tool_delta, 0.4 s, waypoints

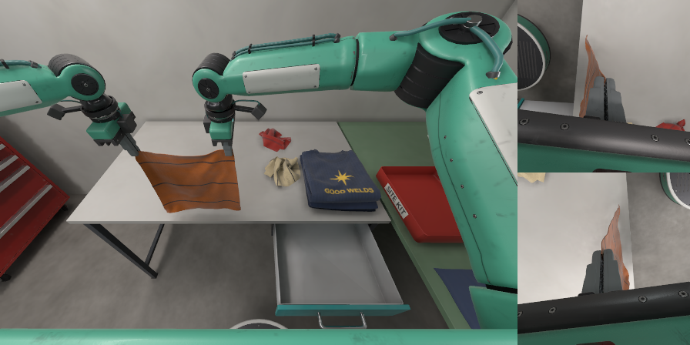R -86 342 429, 0 99 14, 1 14 -99, 2. L -356 342 427, 1 99 13, -1 -13 99, 2. Base. Head 0 45. Camera 1469, 0 71 70, 100 0 0

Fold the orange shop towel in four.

R500500500500500500499 L500500500500500500498 B500500500 E500500
